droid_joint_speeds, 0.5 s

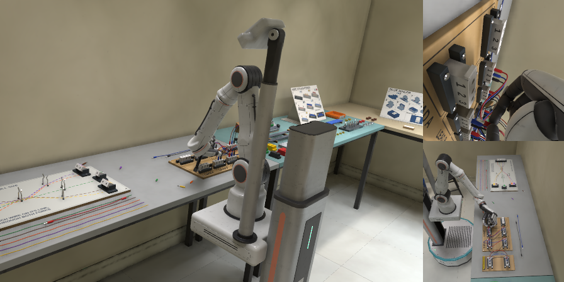R joints 7 9 143 -133 69 57, 467 -294 88, -18 -92 -36, 98 -19 0, 0, tips 25 55 154, 27 76 157, 10 64 89, -15 61 79, -32 60 72. Torso joints 414. Base. Camera -766 1263 785, 61 -73 -31, -74 -66 12

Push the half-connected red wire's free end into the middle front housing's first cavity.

[0.00, 0.01, 0.00, -0.01, 0.00, 0.01, 1.00, 0.000, -0.005, 0.003, -0.002, 0.004, 0.003, 0.000, 0.000, 0.000, 0.000, 0.000, 0.000, 0.000, 0.000, 0.000, 0.000, 0.000, 0.000, 0.000]
